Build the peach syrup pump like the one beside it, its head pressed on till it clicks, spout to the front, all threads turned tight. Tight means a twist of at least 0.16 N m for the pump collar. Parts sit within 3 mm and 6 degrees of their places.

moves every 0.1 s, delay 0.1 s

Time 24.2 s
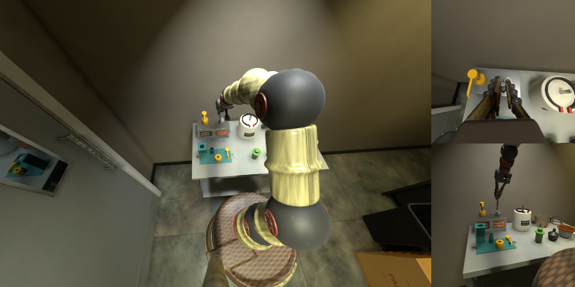C556 R513664425490584554598500517011e535545303

R505501519
R503499509501501500500
R502498504
R501499501
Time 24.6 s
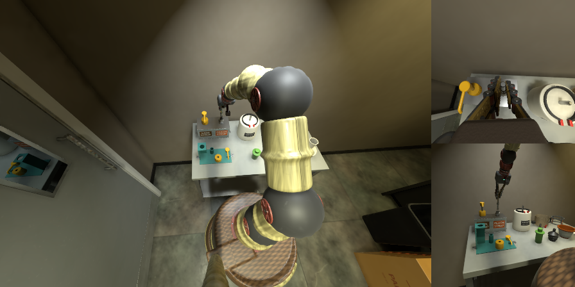C556 R514664431491583555599500516011e535546307

hold
hold
hold
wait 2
R500506499
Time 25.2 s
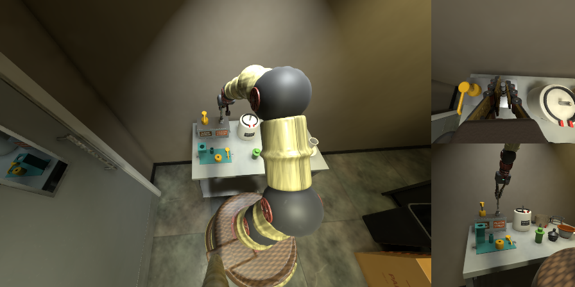C556 R514664431491583555599500516011e535547307

R500515498
R501521498
R501522499
R501523499
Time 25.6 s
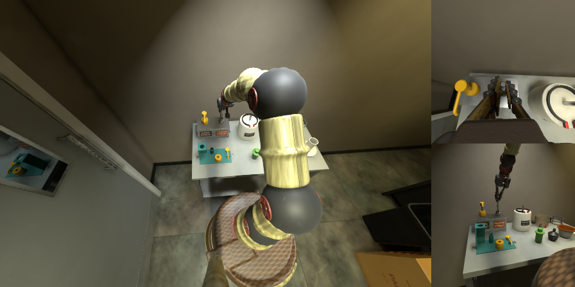C556 R514672431491583555599500516011e534550311

R501523499
R501519498
R501515498
R501510499
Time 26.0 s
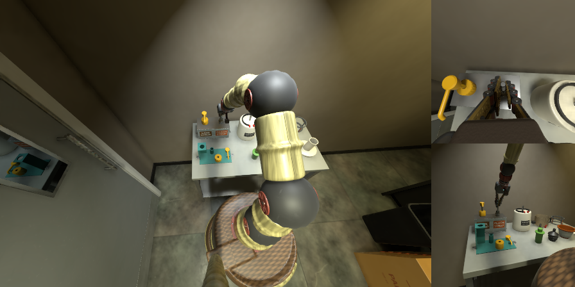C557 R514682431491583555599500516011e533554316

R500506499
hold
hold
hold
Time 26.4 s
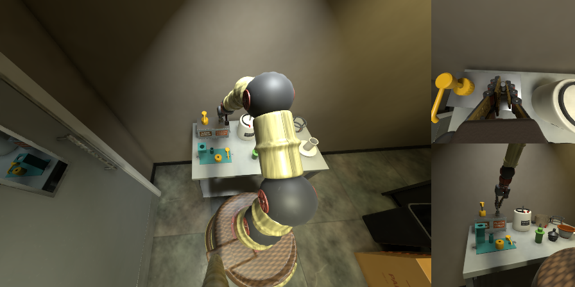C556 R514684431491583556599500516011e533555317

R501501499499500500513
hold
hold
R501501498500500500500
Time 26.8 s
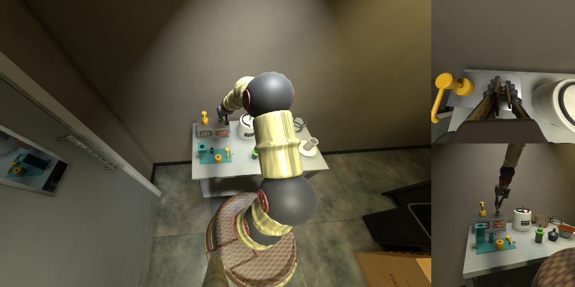C556 R514684431491583555599500516014e533555317

hold
hold
R501491495500500500506
R502481487
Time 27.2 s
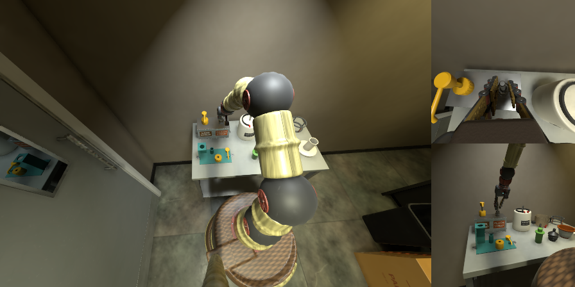C557 R514685431491583555599500516025e533554316

R502478473498499499540
R499484458494497498500
R496494449491495497500
R493502445490494497500
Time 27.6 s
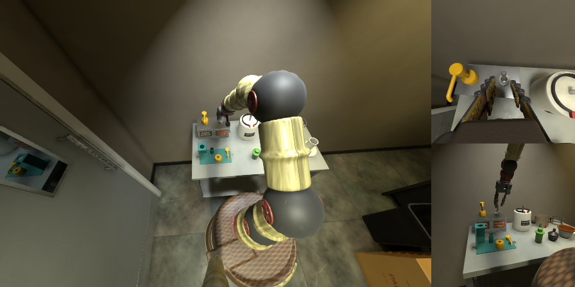C556 R514677417491586551598499519044e534546304

R492508444489494497500
R492509444488493496500
R493512444487492496500
R494516446487492496500
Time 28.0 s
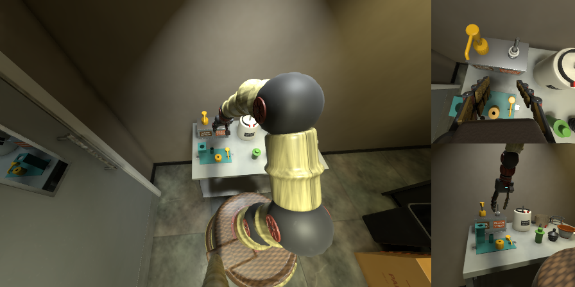C556 R510681394492593536596497529067e534543295

R495526451486492495500
R496537459485492495500
R498545470485494495500
R500548481486495496500
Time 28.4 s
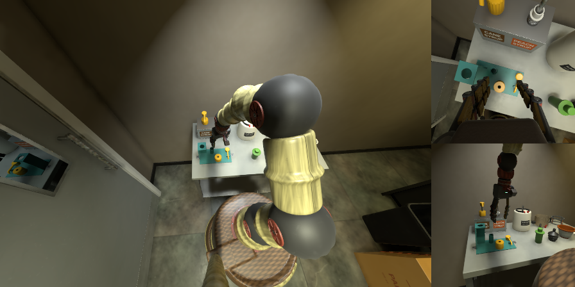C556 R508694375496599515592498540067e530546302

R501542488489496497500
R502530492493497498500
R502517494496498499500
R502508496497499500500
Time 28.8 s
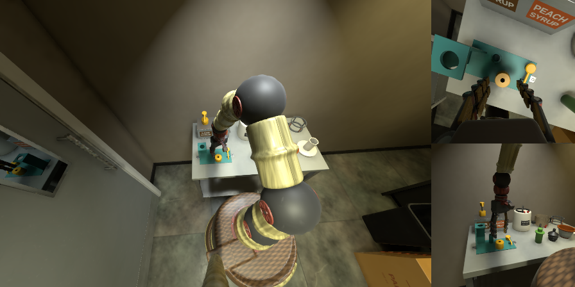C557 R508710369500600500589500545067e526554313

R501503498499500500500
R501501500
hold
hold
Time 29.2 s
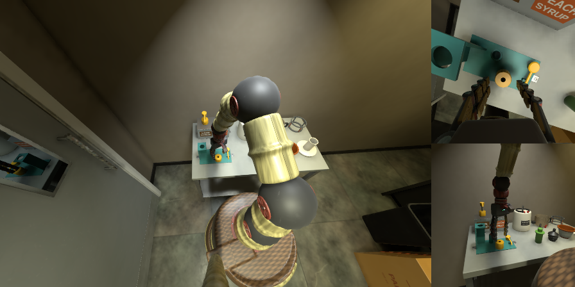C556 R508712369500600499589500546067e525555315

hold
R501498499
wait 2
R501510499
R501520499
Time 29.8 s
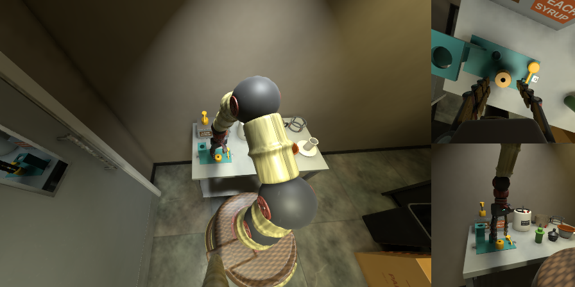C556 R508714369500600499589500546067e525556316

R501522499
R501518499
R502511499
R502506498
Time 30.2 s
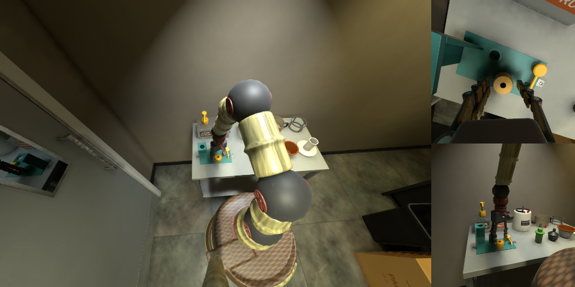C556 R508723368501600498589500546067e524561320

hold
hold
hold
R501499500500500500460
R501499500500500500460
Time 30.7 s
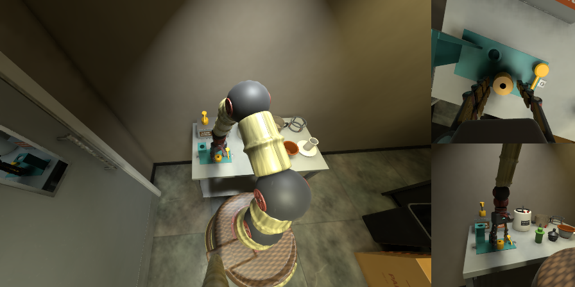C556 R508723369500600499589500546067e523562321

R501499499500500500460
hold
R501499499500500500460
R501499500500500500460
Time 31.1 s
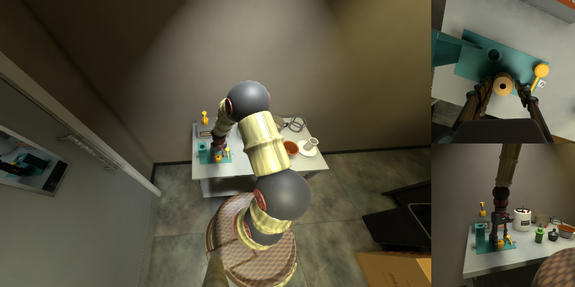C556 R508723369501600499589500546050e523562321

R501499500500500500490
R501499499500500500490
R501499499500500500490
hold
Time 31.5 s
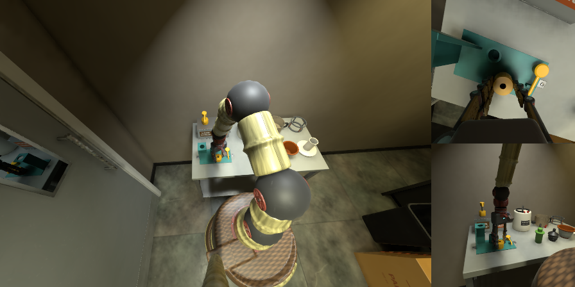C556 R508723369501600499589500546048e523562321

hold
hold
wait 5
R501486499
R501472499
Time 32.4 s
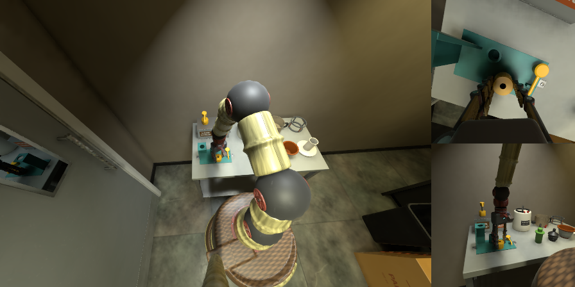C556 R508723368501600498589500546048e524561320

R501458500
R501451499
R501447503
R501448507499501500500
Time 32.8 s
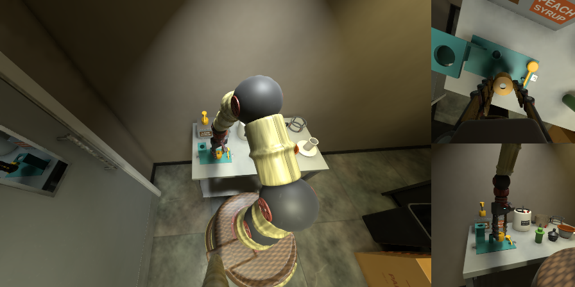C556 R508705369501600499589500546048e527550308

R502450516499502500500
R503454525499502500500
R503460534500503500500
R503467540500503500500
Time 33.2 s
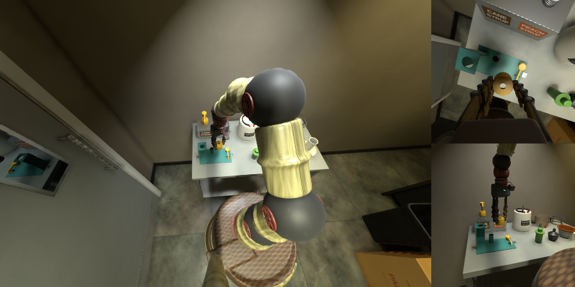C556 R509685377500600498590500543048e530544304

R504472545500503500500
R504475547501503500500
R505477547501503500500
R505478546501503500500
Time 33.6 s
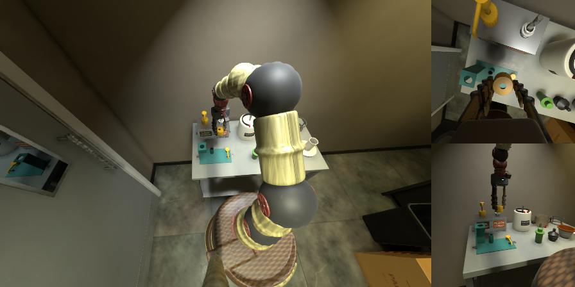C556 R510673397500600498592501539048e530547313

R505482548501503500500
R506487549501503500500
R506494546501503500500
R506499542501502500500
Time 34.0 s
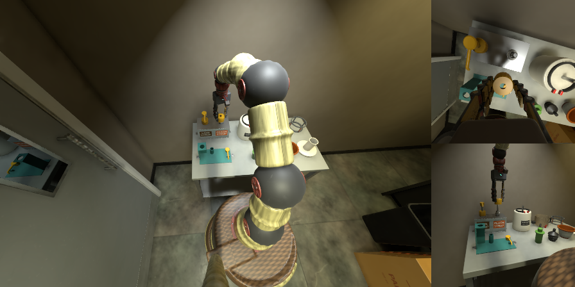C556 R512667418500600498594501535048e530554327

R505501531501501500500
R503500519501501500500
R502499510
R501498505
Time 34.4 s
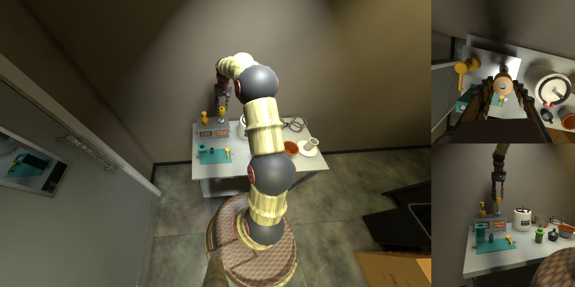C557 R514668430500600498594501533048e530560333

hold
R500499500
hold
hold
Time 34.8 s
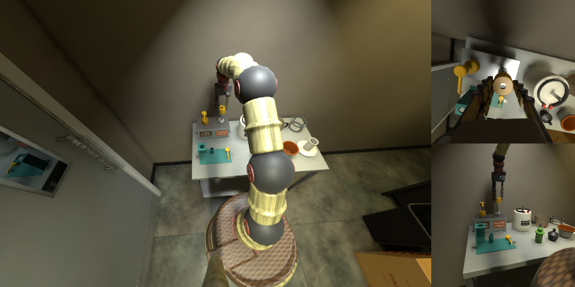C557 R514668432500600498594500533048e530561335

hold
hold
hold
R500498498
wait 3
R500509498
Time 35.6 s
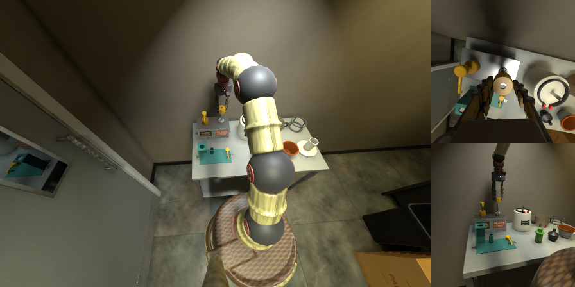C557 R514668431500600498594500533048e530560334

R500518498
R500521498
R501516499
R501515499
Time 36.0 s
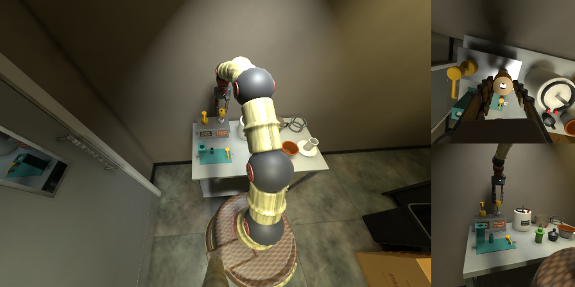C557 R514676431500600498594500533048e530563336

R501514499
R500516499
R500518499
R500517498
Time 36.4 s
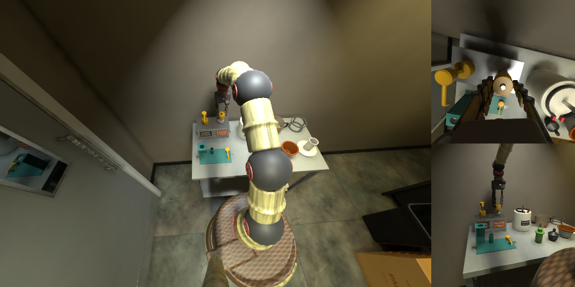C557 R514684431500600498594500533048e529567339

R500514499
R501510498
R501506499
R501502499
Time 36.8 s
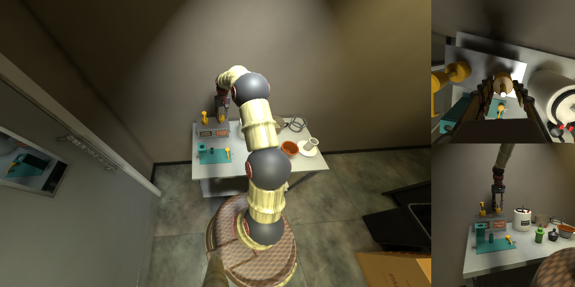C557 R514690431500600498594500533048e529569340

hold
hold
R500499499500508500506
R500500499500517500500
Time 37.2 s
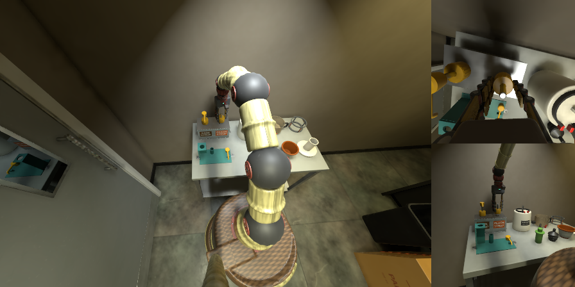C557 R514690431500600498596500528048e529569341

R500500499500531500500
R500500499500544500500
R501500499500550500500
R501500499500551499500
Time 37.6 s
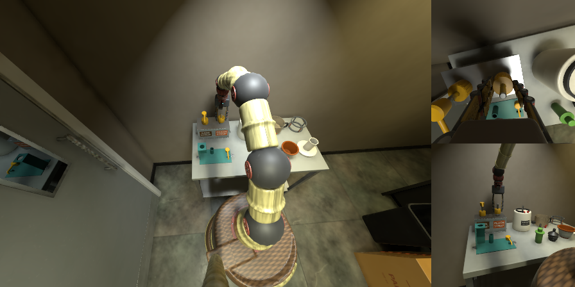C557 R514690431500600498595500470048e529569341

R501500499500551499500
R501500499500551499500
R502500499500551499500
R502500498500551499500
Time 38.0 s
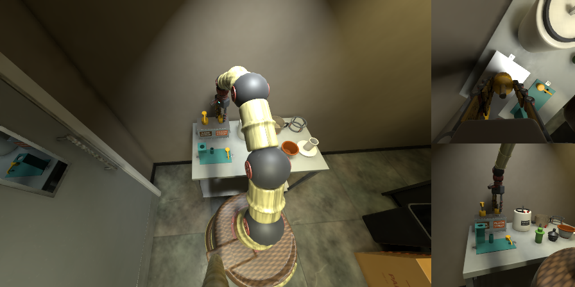C557 R514690431500600499548499412048e529569341

R502500498500552499500
R503500498500552499500
R503500498499551500500
R503500497499551500500
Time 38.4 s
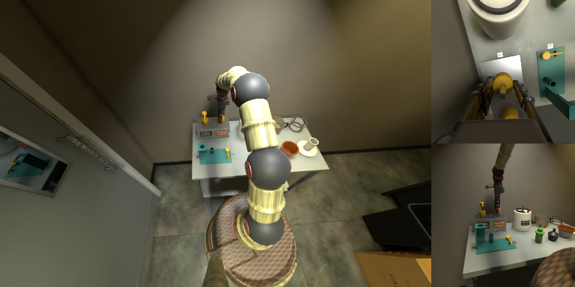C557 R514690431500600499473499404048e530569340

R503500497499551499500
R503500497499549499511
R503500496499542499500
R502500496499531499500
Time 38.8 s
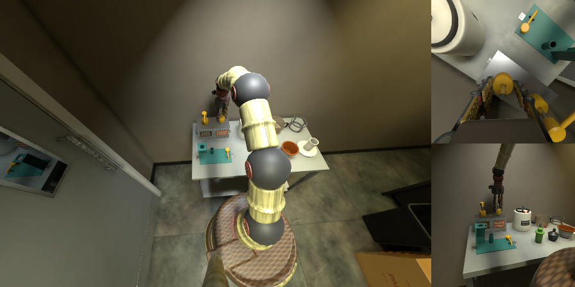C557 R514691431500600499417499444050e530569340

R501499497500517500500
R500498500500504500500
R500498500500488500500
R500499499500474500500
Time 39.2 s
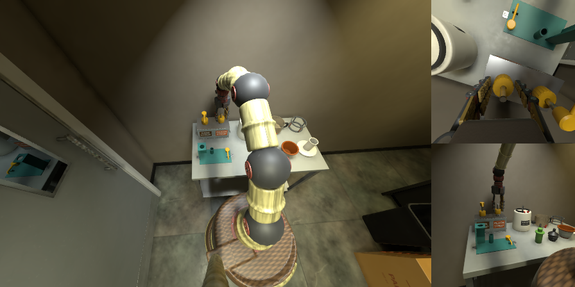C557 R514691431500600499413499451059e529569341

R500498498500461500500
R501498498500452500500
R501498499500448500500
R500498499500447500500
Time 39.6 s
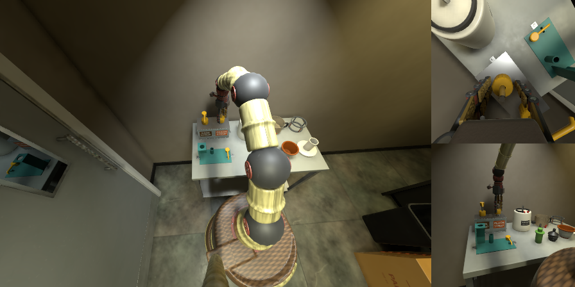C557 R514691431500600499463499407059e529569341

R500498499500446501500
R500498499500446501500
R501498499500447500500
R501498499500447500500
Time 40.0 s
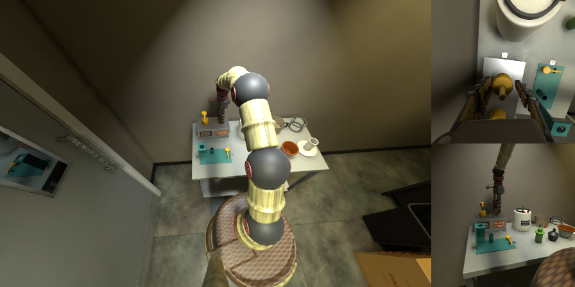C557 R514691431500600499542499409059e529569341

R500499499500447501500
R500499498500446501500
R501498498500446500500
R501498499500447500500
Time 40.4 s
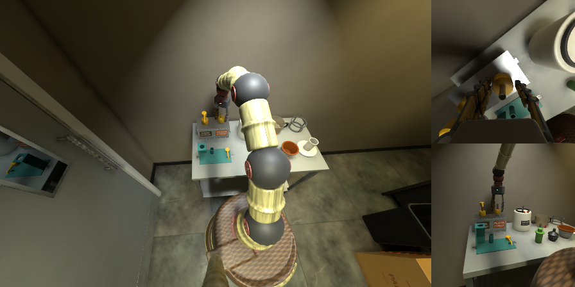C557 R514691431500600498595499469059e529569341

R500498499500447500500
R500499499500447500500
R501498499500447501500
R501498499500446501500
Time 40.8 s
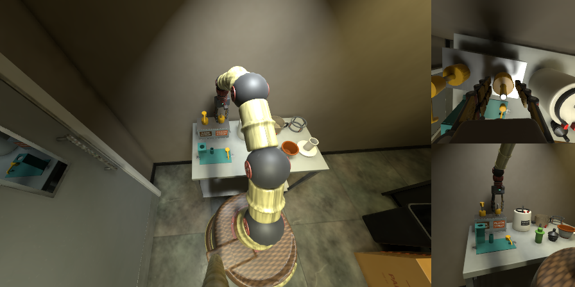C557 R514691431500600498588501547059e529569341

R501498499500446500500
R500498499500447500500
R500499499500447501500
R500499499501447501500
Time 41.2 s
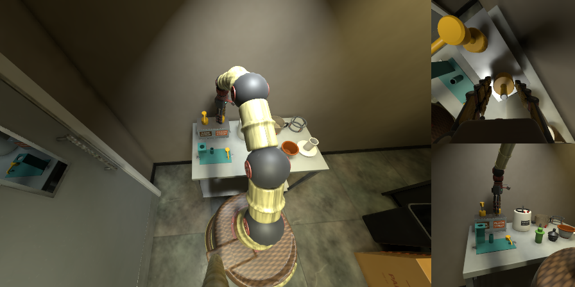C557 R514691431500600498517502599059e529569341

R501498499501447501500
R500497499500446500500
R500498499500446500500
R500499499500447500500
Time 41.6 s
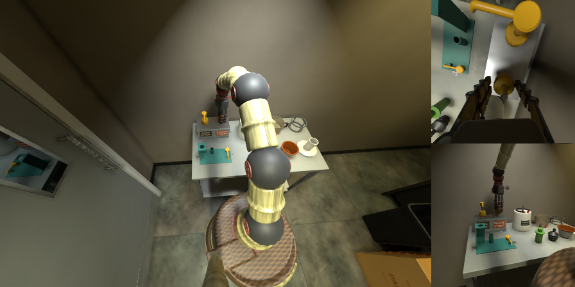C557 R514691431500600498448502585059e529569341

R501499499500447501500
R500498498500448501485
R500498498500457500500
R500498499501468500500
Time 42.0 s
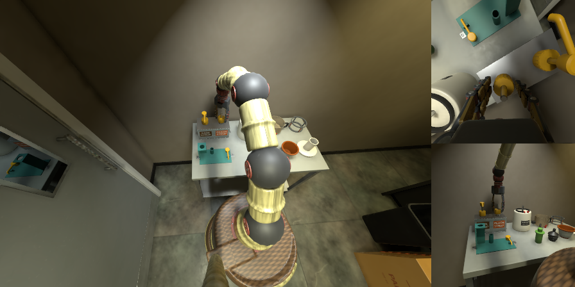C557 R514691431501600498404501528059e529569341

R500498499500482500500
hold
hold
hold
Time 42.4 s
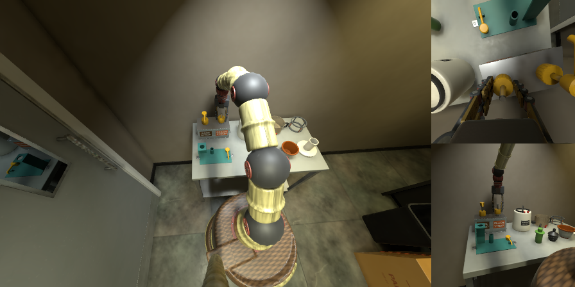C557 R514691431501600498401501512048e529569341

R502499499500500500495
hold
hold
R501499499500513500500
R501499499500527500500
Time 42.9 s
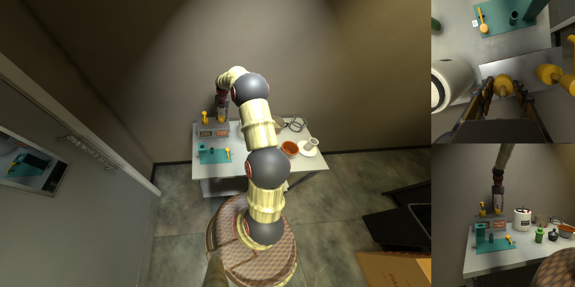C557 R514691431500600498402501519048e529569341

R502499499500540500500
R502499499500549500500
R502499498500553499500
R502499498500554499500
